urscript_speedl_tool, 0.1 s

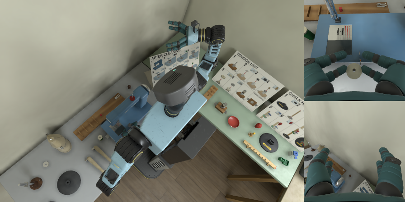R 167 671 628, -95 28 12, 9 -10 99, 112, tips 19 -66 131, 19 66 131, -19 66 131, -19 -66 131. L -25 1228 297, -48 75 45, 70 2 72, 29, tips 19 23 109, 19 -22 109, -19 -23 109, -19 22 109. Base. Camera 1290, 11 92 38, 99 -12 0

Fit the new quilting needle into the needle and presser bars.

speedl(in_tool([0.000, 0.000, 0.000, 0.00, 0.00, 0.00]), a=5) # right
rq_move(0) # right
set_thumb([0.000, 0.000, 0.000]) # right
set_index([0.000, 0.000, 0.000]) # right
set_middle([0.000, 0.000, 0.000]) # right
set_ring([0.000, 0.000, 0.000]) # right
speedl(in_tool([0.029, 0.008, -0.001, -0.04, 0.29, -0.05]), a=5) # left
rq_move(188) # left
set_thumb([0.000, 0.000, 0.000]) # left
set_index([0.000, 0.000, 0.000]) # left
set_middle([0.000, 0.000, 0.000]) # left
set_ring([0.000, 0.000, 0.000]) # left
set_base([0.000, 0.000, 0.00])
